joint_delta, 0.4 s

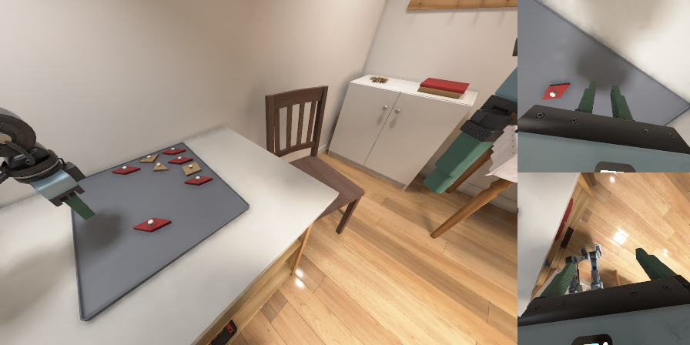R joints 151 58 -76 117 -59 114 -112, 386 -276 275, 0 0 -100, 0 -100 0, 110. L joints 129 73 -89 106 -87 96 3, 480 423 82, 0 0 -100, 49 87 0, 27. Torso joints 293. Base. Head 1 41. Camera 233 1 421, 75 1 -66, 1 -100 0

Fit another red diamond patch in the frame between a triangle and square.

R498501499501499498500500 L490336501401496490564500 T501 B500500500
